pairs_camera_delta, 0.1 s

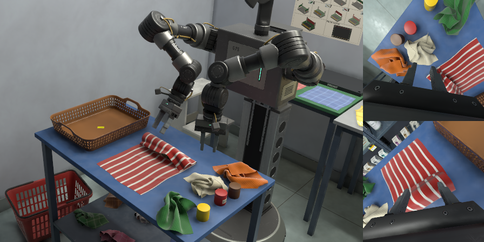R -95 30 1732, -50 87 2, -45 -27 85, 70. L 98 97 1496, -7 88 47, -98 -14 12, 34. Base. Camera 947, 7 -88 -47

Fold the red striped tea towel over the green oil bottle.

R: position x=+11 y=+3 z=+2 rotation rx=+0.2 ry=-7.9 rz=+2.1 | L: position x=+10 y=+0 z=-4 rotation rx=-0.4 ry=+5.3 rz=+2.8 | base forward=+0 left=+0 turn_left=+0.0
